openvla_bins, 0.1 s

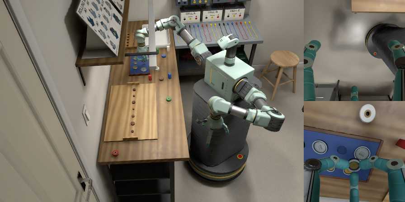R -71 -342 2267, 7 71 70, -32 68 -66, 22, tips 0 -20 132, 16 10 132, -16 9 132. L 347 186 1537, 7 71 71, -52 -58 63, 142, tips 0 82 147, 71 -41 147, -71 -41 147. Base. Camera 1451, -6 -71 -71

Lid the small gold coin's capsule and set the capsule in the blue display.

128 130 137 128 132 132 13 128 128 129 128 128 128 128 128 128 128 128 128 128 128 128 255 128 128 128 128 128 128 128 128 128 128 128 128
